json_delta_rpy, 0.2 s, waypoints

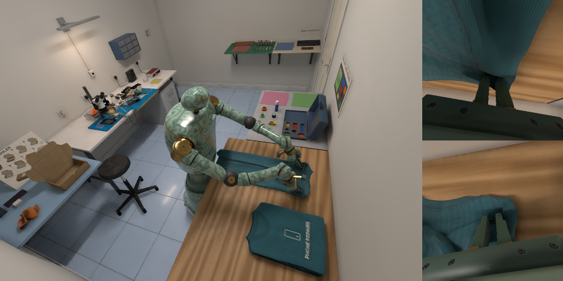R 738 -107 820, 55 8 -83, 12 -99 -1, 14. L 732 88 821, 56 -9 -82, 16 99 0, 13. Base. Camera 603 -855 1884, -34 66 -67, 93 34 -14

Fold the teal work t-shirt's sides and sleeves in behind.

{"right": {"position": {"x": 0.5, "y": 2.2, "z": -2.7}, "rotation": {"roll": 0.1, "pitch": 0.2, "yaw": 0.1}}, "left": {"position": {"x": 0.7, "y": 7.6, "z": -0.7}, "rotation": {"roll": 0.0, "pitch": 0.1, "yaw": 0.0}}, "base": {"forward": 0.0, "left": 0.1, "turn_left": 0.0}}
